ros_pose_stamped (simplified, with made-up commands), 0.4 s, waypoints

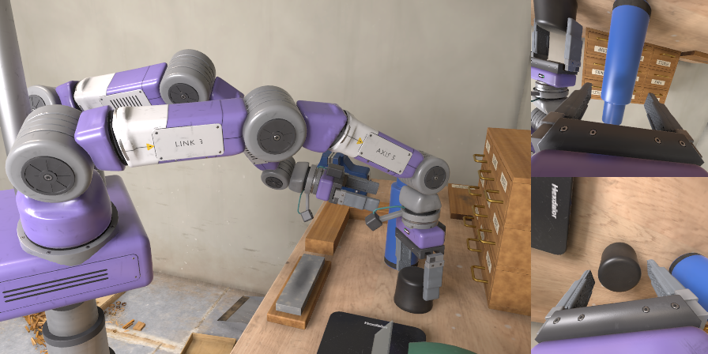R 630 -319 58, 7 -1 -100, 24 97 0, 94. L 653 -141 163, 77 -60 -21, 62 79 0, 94. Camera 57 -859 530, 39 86 -33, 91 -42 -1
right_pose: {position: {x: 0.6304, y: -0.3187, z: 0.0576}, orientation: {x: 0.119, y: 0.992, z: -0.003, w: 0.035}}
right_gripper: {position: 0.0940}
left_pose: {position: {x: 0.6528, y: -0.1411, z: 0.1633}, orientation: {x: 0.253, y: 0.734, z: -0.205, w: 0.596}}
left_gripper: {position: 0.0940}

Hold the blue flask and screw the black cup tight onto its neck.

right_pose: {position: {x: 0.6324, y: -0.3184, z: 0.0309}, orientation: {x: 0.119, y: 0.992, z: -0.003, w: 0.035}}
left_pose: {position: {x: 0.6527, y: -0.1408, z: 0.1635}, orientation: {x: 0.253, y: 0.734, z: -0.205, w: 0.596}}
